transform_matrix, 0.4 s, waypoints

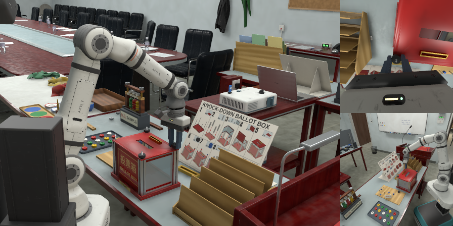R 330 -351 184, 0 0 -100, 64 77 0, 26. Base. Camera -964 -350 755, 95 1 -32, 2 -100 2
matrix: -0.767 0.642 -0.003 0.330 0.642 0.767 -0.001 -0.351 0.002 -0.003 -1.000 0.184; gripper: 0.026
base: 0.000 0.000 0.000

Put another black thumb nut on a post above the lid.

matrix: -0.983 0.185 -0.002 0.330 0.185 0.983 -0.003 -0.351 0.002 -0.003 -1.000 0.183; gripper: 0.041
